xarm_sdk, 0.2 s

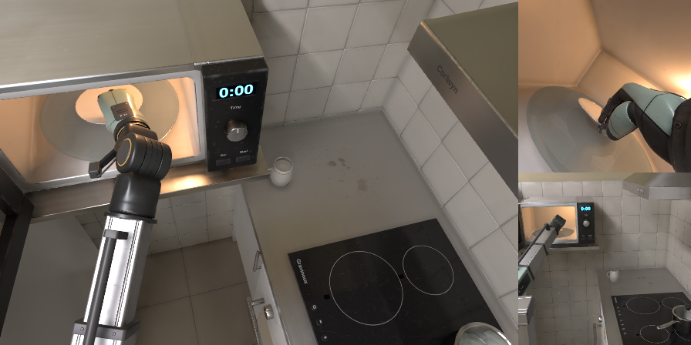R 843 -191 419, 56 12 -82, 80 17 57, 0, tips 14 38 124, 21 52 122, 5 53 121, -10 43 56. Camera 244 -291 1045, 52 -22 -83, -27 -96 8
arm.set_servo_cartesian([843.2, -190.9, 418.7, 145.0, -0.1, 101.8])
arm.set_gripper_position(0)
arm.move_thumb(14.2, 37.8, 123.7)
arm.move_index(20.9, 51.9, 122.1)
arm.move_middle(5.1, 53.4, 121.2)
arm.move_ring(-10.1, 42.9, 55.7)

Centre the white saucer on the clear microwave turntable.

arm.set_servo_cartesian([842.9, -191.4, 412.3, 147.1, 0.0, 101.8])
arm.move_thumb(16.2, 64.4, 111.9)
arm.move_index(19.8, 39.1, 116.3)
arm.move_middle(5.1, 44.6, 117.3)
arm.move_ring(-10.1, 42.1, 56.0)
